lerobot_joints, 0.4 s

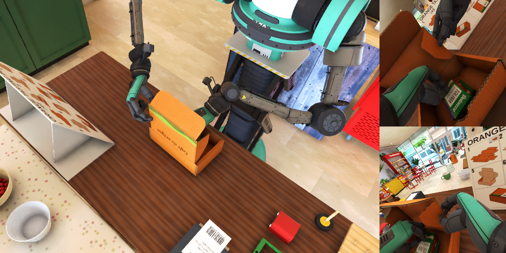R joints 84 65 -111 109 130 3 20, 504 -110 1027, 7 87 -49, 100 -8 0, 3, tips 15 45 119, 23 63 123, 6 63 122, -10 40 61, -21 40 55. L joints 28 25 -54 113 1 -67 36, 465 -7 950, 29 1 -96, -87 43 -26, 0, tips 13 -46 120, 23 -44 123, 5 -51 126, -10 -43 56, -22 -42 51. Torso joints 360. Base. Camera 913 310 1750, -50 -34 -80, -63 78 6
{"right_j1.pos": 84.2, "right_j2.pos": 64.9, "right_j3.pos": -110.8, "right_j4.pos": 108.6, "right_j5.pos": 130.0, "right_j6.pos": 2.9, "right_j7.pos": 19.6, "right_grip.pos": 3, "right_thumb_x.pos": 15.1, "right_thumb_y.pos": 44.7, "right_thumb_z.pos": 118.5, "right_index_x.pos": 22.5, "right_index_y.pos": 62.7, "right_index_z.pos": 123.1, "right_middle_x.pos": 5.8, "right_middle_y.pos": 62.7, "right_middle_z.pos": 121.7, "right_ring_x.pos": -9.9, "right_ring_y.pos": 39.9, "right_ring_z.pos": 60.9, "right_little_x.pos": -21.0, "right_little_y.pos": 39.9, "right_little_z.pos": 54.8, "left_j1.pos": 27.6, "left_j2.pos": 24.9, "left_j3.pos": -54.1, "left_j4.pos": 113.3, "left_j5.pos": 1.1, "left_j6.pos": -67.1, "left_j7.pos": 35.5, "left_grip.pos": 0, "left_thumb_x.pos": 13.4, "left_thumb_y.pos": -46.0, "left_thumb_z.pos": 120.2, "left_index_x.pos": 23.1, "left_index_y.pos": -44.0, "left_index_z.pos": 123.0, "left_middle_x.pos": 5.2, "left_middle_y.pos": -51.2, "left_middle_z.pos": 125.8, "left_ring_x.pos": -9.8, "left_ring_y.pos": -43.1, "left_ring_z.pos": 56.1, "left_little_x.pos": -21.9, "left_little_y.pos": -41.5, "left_little_z.pos": 50.7, "t1.pos": 359.6, "forward.pos": 0.0, "left.pos": 0.0, "turn_left.pos": 0.0}

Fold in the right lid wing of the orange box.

{"right_j1.pos": 88.3, "right_j2.pos": 63.1, "right_j3.pos": -114.9, "right_j4.pos": 108.7, "right_j5.pos": 132.0, "right_j6.pos": 4.4, "right_j7.pos": 19.5, "right_grip.pos": 0, "right_thumb_x.pos": 16.5, "right_thumb_y.pos": 49.8, "right_thumb_z.pos": 118.7, "right_index_x.pos": 22.2, "right_index_y.pos": 56.0, "right_index_z.pos": 122.7, "right_middle_x.pos": 5.7, "right_middle_y.pos": 56.2, "right_middle_z.pos": 121.6, "right_ring_x.pos": -9.9, "right_ring_y.pos": 41.0, "right_ring_z.pos": 57.5, "right_little_x.pos": -21.1, "right_little_y.pos": 40.6, "right_little_z.pos": 51.6, "left_j1.pos": 27.1, "left_j2.pos": 25.1, "left_j3.pos": -54.6, "left_j4.pos": 112.2, "left_j5.pos": 1.0, "left_j6.pos": -66.4, "left_j7.pos": 35.6, "left_grip.pos": 0, "left_thumb_x.pos": 13.3, "left_thumb_y.pos": -40.6, "left_thumb_z.pos": 121.0, "left_index_x.pos": 27.1, "left_index_y.pos": -50.8, "left_index_z.pos": 125.9, "left_middle_x.pos": 4.8, "left_middle_y.pos": -50.7, "left_middle_z.pos": 125.6, "left_ring_x.pos": -9.8, "left_ring_y.pos": -41.7, "left_ring_z.pos": 59.7, "left_little_x.pos": -20.8, "left_little_y.pos": -40.2, "left_little_z.pos": 54.3, "t1.pos": 359.3, "forward.pos": 0.0, "left.pos": 0.1, "turn_left.pos": 0.0}
